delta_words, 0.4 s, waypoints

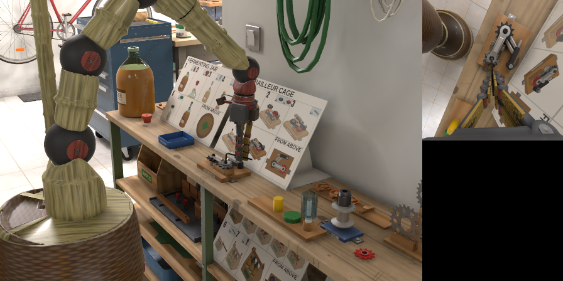R 87 621 1548, -5 100 3, 49 0 87, 3. Base. Camera 708, 0 35 94, 100 1 0

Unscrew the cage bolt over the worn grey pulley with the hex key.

R left 2 up 3 away 2 tipnear 2 tipright 3 close 3 B500500500
